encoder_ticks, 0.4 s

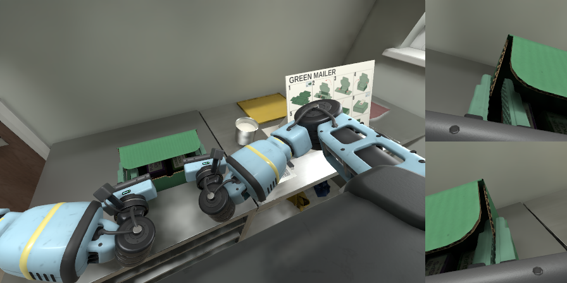R joints 97 29 -116 125 -19 -106 114, 503 -121 1019, 100 -8 -3, -8 -99 -6, 2. L joints 99 22 -118 124 -17 -109 115, 495 86 1018, 100 4 -3, 5 -100 4, 16. Torso joints 471. Base. Head -22 45. Camera 146 -31 1393, 65 -27 -71, -38 -93 0
3149,2375,727,3472,1827,836,3341,2,3171,2302,701,3456,1859,809,3356,16,471,0,0,2048,1797,2560

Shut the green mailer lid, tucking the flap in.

3150,2373,728,3471,1831,838,3340,0,3072,2366,766,3545,1763,748,3191,16,471,0,0,2048,1796,2561
